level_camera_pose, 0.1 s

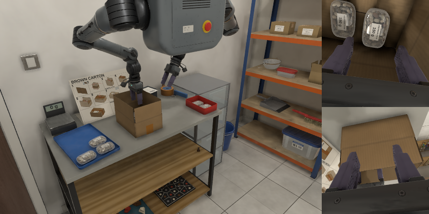R 18 488 1328, -43 85 -32, 59 0 -80, 57. L -171 565 1253, 0 100 1, -59 0 81, 70. Base. Camera 714, -2 44 90, 100 3 0
R504622582457585468559500420057 L457641563500600501441500581070 B500500500

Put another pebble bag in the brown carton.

L455629562500600500441500581070
